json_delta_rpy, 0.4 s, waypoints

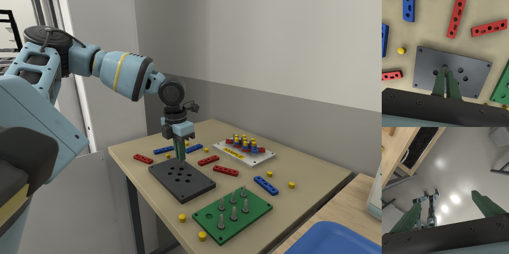R 415 -379 296, 0 0 -100, 0 -100 0, 110. L 284 582 65, 7 5 -100, 58 -82 0, 6. Base. Camera 317 -4 388, 0 93 -36, 100 -1 -2

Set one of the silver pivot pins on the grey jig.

{"right": {"position": {"x": 0.1, "y": 0.0, "z": -0.1}}, "left": {"position": {"x": -0.4, "y": -0.3, "z": -13.5}, "rotation": {"roll": 0.3, "pitch": -0.5, "yaw": 0.0}, "grip": 0.00}, "base": {"forward": -0.1, "left": 0.0, "turn_left": 0.0}}
